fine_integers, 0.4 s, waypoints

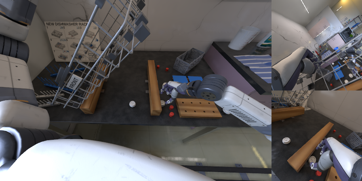R 445 -49 86, -17 29 -94, 87 50 0, 34, tips 15 13 124, 15 80 125, 6 44 74, -10 40 66, -21 39 59. L 527 190 478, 16 -59 -79, -20 77 -61, 0, tips 15 -43 123, 23 -49 125, 6 -45 122, -10 -43 56, -22 -42 51. Base. Camera 124 22 512, 59 17 -79, 28 -96 0
44548,-4884,8590,-14205,-24534,-2468,3367,1470,1330,12426,1477,8004,12539,594,4390,7434,-1005,4007,6631,-2099,3911,5921,52656,18971,47765,-3674,28707,-9797,0,1542,-4307,12336,2323,-4853,12498,582,-4508,12176,-1049,-4259,5586,-2206,-4218,5099,0,0,0

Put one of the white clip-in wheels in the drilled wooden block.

44427,-5126,5511,-14250,-24602,-2437,3413,1532,1276,12438,1606,7938,12483,595,4388,7367,-1019,4052,6607,-2142,3910,6013,52440,18762,48168,-3614,28805,-9651,0,1965,-7739,10417,1785,-2929,11487,401,-3430,11391,-984,-4136,5701,-2117,-4085,5223,16,-46,-1
